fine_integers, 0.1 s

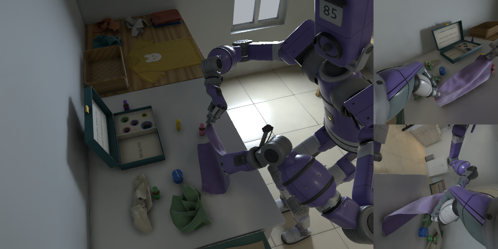R 491 -115 170, 55 31 -78, -38 92 11, 0, tips 13 41 124, 17 52 126, 6 45 63, -10 43 56. L 490 110 168, -8 -33 -94, -98 20 1, 0, tips 13 -41 126, 17 -51 125, 6 -45 63, -10 -43 55. Base. Camera 745 625 971, -14 -68 -72, -97 26 -5
49138,-11511,17011,-4316,24472,2996,0,1350,4111,12422,1675,5194,12557,646,4481,6276,-1003,4273,5595,49037,10984,16753,17980,-22059,3043,0,1344,-4132,12568,1682,-5110,12549,644,-4472,6304,-1003,-4300,5537,0,0,0

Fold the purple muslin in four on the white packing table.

47887,-11501,15991,-4334,24739,2958,53,1643,5021,12142,1833,4206,12192,646,4449,6336,-1000,4218,5610,47749,11006,15673,17925,-22024,2837,16,1658,-6068,11860,1989,-3364,11800,645,-4423,6342,-1000,-4281,5560,-3,-9,0
